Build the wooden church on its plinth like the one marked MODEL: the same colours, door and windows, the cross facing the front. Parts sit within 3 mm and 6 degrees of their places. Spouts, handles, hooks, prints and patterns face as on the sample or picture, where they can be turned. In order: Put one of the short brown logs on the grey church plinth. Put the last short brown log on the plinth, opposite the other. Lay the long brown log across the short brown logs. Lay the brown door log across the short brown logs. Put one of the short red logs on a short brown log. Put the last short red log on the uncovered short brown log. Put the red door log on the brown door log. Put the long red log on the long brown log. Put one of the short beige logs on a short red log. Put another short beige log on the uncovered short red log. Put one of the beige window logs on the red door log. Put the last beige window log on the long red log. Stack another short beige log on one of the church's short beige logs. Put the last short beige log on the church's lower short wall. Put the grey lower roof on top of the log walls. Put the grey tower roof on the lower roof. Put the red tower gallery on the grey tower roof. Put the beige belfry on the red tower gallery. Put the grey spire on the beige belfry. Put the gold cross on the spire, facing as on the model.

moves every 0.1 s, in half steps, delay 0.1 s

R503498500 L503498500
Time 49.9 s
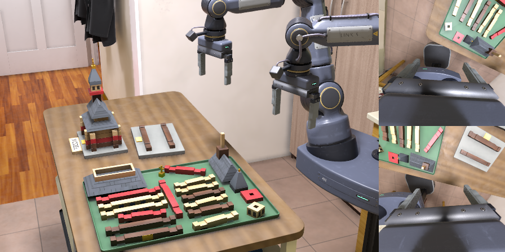C524 R522638647500600500437500578110e596574670 L570640569500600500437500578110e646575554

R503492500 L503492500
R503478500e500482500 L503480500e500482500
R504462499e500464500 L504464502e501464499
R504454499e500452500 L506454500e501452499
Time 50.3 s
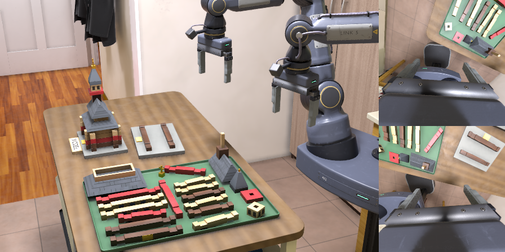C524 R521634647500600500437500578110e596571670 L570636569500600500437500578110e646571554

R506462500e500458500 L504462499e500458500
R503474500e500472500 L501474499e499472501
hold
hold
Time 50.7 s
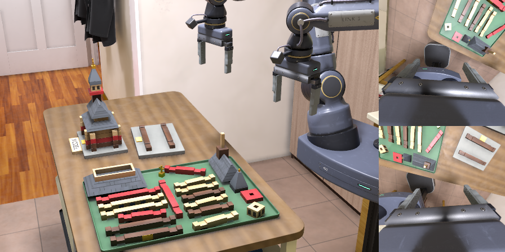C524 R522629647500600500437500578110e596565670 L570630569500600500437500578110e646565554

hold
hold
hold
B500499506
B499498517
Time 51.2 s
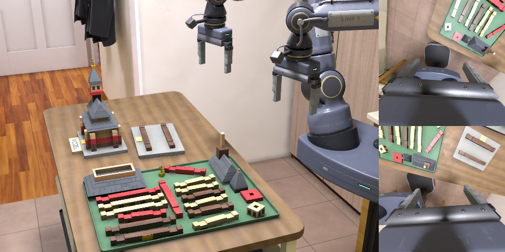C524 R522629647500600500437500578110e596565670 L570630569500600500437500578110e646565554

B498496531
B498494544
B498491556
L503500500 B498490566
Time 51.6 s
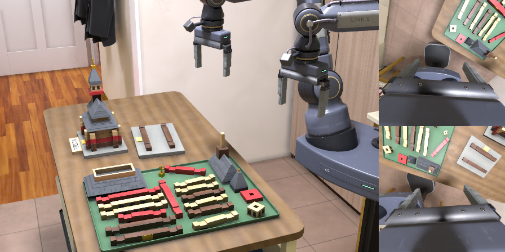C524 R518629633500600500428500570110e589565666 L575630562500600500428500570110e653565556

B497489572
B497489579
B497489579
R504498502 B497489580
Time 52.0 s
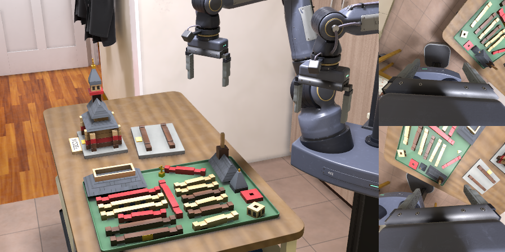C524 R515629609500600500415500553110e578565655 L587630551500600500415500553110e664565562

B497489577
B497489571
B497490564
B497492554
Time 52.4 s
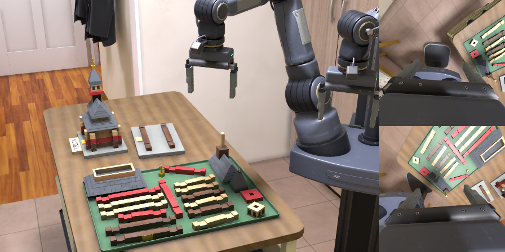C524 R518629585500600500406500534110e569565643 L599631543500600500406500534110e673565570

B498495542
B499496530
B500498515
hold
